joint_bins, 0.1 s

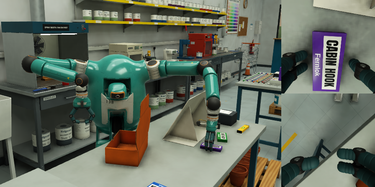R joints 99 72 -87 127 93 -77 -20, 371 -194 937, 1 -2 -100, -10 99 -2, 26, tips 0 -22 130, 12 21 131, -12 21 131. L joints 79 86 -95 85 101 -60 -18, 448 493 819, -1 1 -100, -85 53 1, 69, tips 0 44 146, 12 -42 147, -12 -43 146. Torso joints 468. Base. Camera 1830 -49 1438, -97 11 -23, 11 99 1

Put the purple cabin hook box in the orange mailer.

128 128 128 128 128 128 128 52 128 128 128 128 128 128 128 128 128 128 128 128 128 128 128 128 106 128 123 128 128 133 128 128 133 128 128 128 128 128
